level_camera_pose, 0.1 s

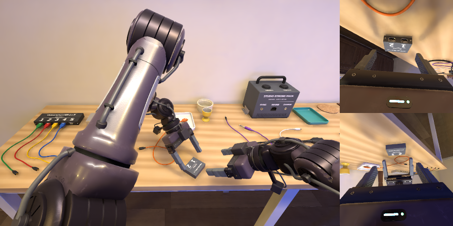R 155 441 374, -58 66 48, -64 0 -77, 94. L 76 494 437, 51 76 -40, 63 0 78, 95. Camera 1386, 0 56 83, 100 0 0
R539610344442566548436500423094 L519623359551576460563500578095

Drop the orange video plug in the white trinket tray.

L520628359551576460562500578095
